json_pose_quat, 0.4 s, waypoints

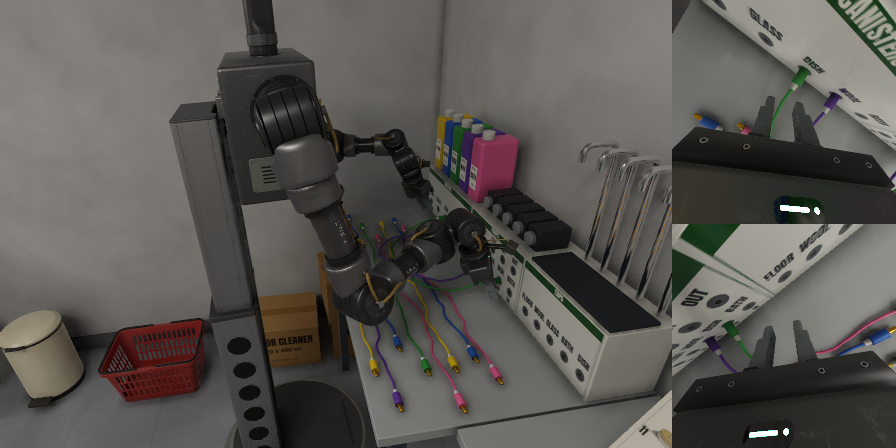R 540 -211 94, 42 -8 -91, -43 -89 -12, 26. L 573 293 95, 42 2 -91, 30 -95 12, 26. Base. Camera 16 -959 745, 15 87 -46, 98 -20 -6
{"right": {"position": [0.540, -0.211, 0.094], "rotation": [0.011, -0.948, 0.230, -0.217], "gripper": 0.026}, "left": {"position": [0.573, 0.293, 0.095], "rotation": [0.024, 0.963, 0.162, 0.216], "gripper": 0.026}, "base": [0.000, 0.000, 0.000]}

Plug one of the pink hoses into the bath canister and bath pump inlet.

{"right": {"position": [0.493, -0.305, 0.084], "rotation": [-0.018, -0.857, 0.467, -0.216]}, "left": {"position": [0.533, 0.299, 0.085], "rotation": [-0.001, 0.891, 0.400, 0.216]}}
